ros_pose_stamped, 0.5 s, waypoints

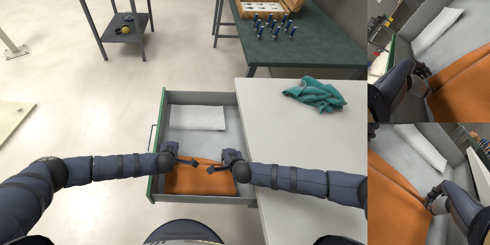R 432 -185 664, 1 -4 -100, 100 1 1, 0, tips 16 44 122, 19 60 125, 4 58 124, -13 53 122, -27 56 109. L 461 44 675, 3 3 -100, -99 10 -3, 31, tips 15 -24 125, 21 -70 125, 4 -70 125, -13 -70 122, -28 -72 109. Base. Head 0 54. Camera 123 0 1408, 59 0 -81, 0 -100 0
right_pose: {position: {x: 0.4323, y: -0.1850, z: 0.6637}, orientation: {x: 0.704, y: 0.709, z: -0.008, w: 0.018}}
right_gripper: {position: 0.0004}
right_thumb: {thumb_x: 0.0158, thumb_y: 0.0436, thumb_z: 0.1225}
right_index: {index_x: 0.0193, index_y: 0.0600, index_z: 0.1252}
right_middle: {middle_x: 0.0040, middle_y: 0.0581, middle_z: 0.1241}
right_ring: {ring_x: -0.0127, ring_y: 0.0534, ring_z: 0.1220}
right_little: {little_x: -0.0272, little_y: 0.0559, little_z: 0.1093}
left_pose: {position: {x: 0.4613, y: 0.0444, z: 0.6745}, orientation: {x: -0.672, y: 0.740, z: 0.000, w: 0.021}}
left_gripper: {position: 0.0307}
left_thumb: {thumb_x: 0.0148, thumb_y: -0.0240, thumb_z: 0.1248}
left_index: {index_x: 0.0207, index_y: -0.0697, index_z: 0.1255}
left_middle: {middle_x: 0.0035, middle_y: -0.0697, middle_z: 0.1252}
left_ring: {ring_x: -0.0129, ring_y: -0.0699, ring_z: 0.1216}
left_little: {little_x: -0.0280, little_y: -0.0722, little_z: 0.1090}
base: {forward: 0.0000, left: 0.0000, turn_left: 0.000}
head: {pan: 0.000, tilt: 0.942}

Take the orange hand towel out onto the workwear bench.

right_pose: {position: {x: 0.4323, y: -0.1850, z: 0.6637}, orientation: {x: 0.705, y: 0.709, z: -0.008, w: 0.017}}
right_gripper: {position: 0.0000}
right_thumb: {thumb_x: 0.0201, thumb_y: 0.0749, thumb_z: 0.1045}
right_index: {index_x: 0.0197, index_y: 0.0381, index_z: 0.1161}
right_middle: {middle_x: 0.0046, middle_y: 0.0494, middle_z: 0.1203}
right_ring: {ring_x: -0.0127, ring_y: 0.0533, ring_z: 0.1220}
right_little: {little_x: -0.0272, little_y: 0.0558, little_z: 0.1093}
left_pose: {position: {x: 0.4625, y: 0.0441, z: 0.6641}, orientation: {x: -0.675, y: 0.737, z: -0.006, w: 0.028}}
left_gripper: {position: 0.0309}
left_thumb: {thumb_x: 0.0147, thumb_y: -0.0238, thumb_z: 0.1248}
left_middle: {middle_x: 0.0035, middle_y: -0.0698, middle_z: 0.1252}
left_ring: {ring_x: -0.0129, ring_y: -0.0700, ring_z: 0.1215}
left_little: {little_x: -0.0280, little_y: -0.0723, little_z: 0.1089}
head: {pan: 0.000, tilt: 0.940}
